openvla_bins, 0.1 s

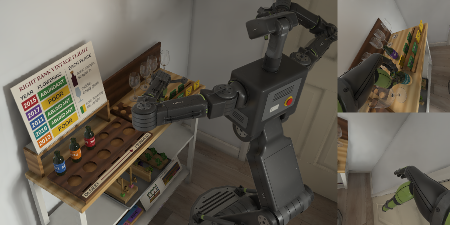R 462 -406 1941, -4 76 65, -35 -62 71, 96, tips 15 -12 123, 21 106 124, 4 106 125, -13 107 122, -28 104 102. L -35 -64 1832, -3 75 66, 13 66 -74, 16, tips 15 -31 125, 24 -61 126, 6 -62 126, -10 -40 64, -21 -39 57. Base. Camera 1256, 4 -76 -65

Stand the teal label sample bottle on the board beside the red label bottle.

128 128 128 128 128 128 255 128 128 128 128 128 128 128 128 128 128 128 128 128 128 128 128 128 128 128 128 128 2 128 128 128 128 128 128 128 128 128 128 128 127 128 128 128 128 128 128
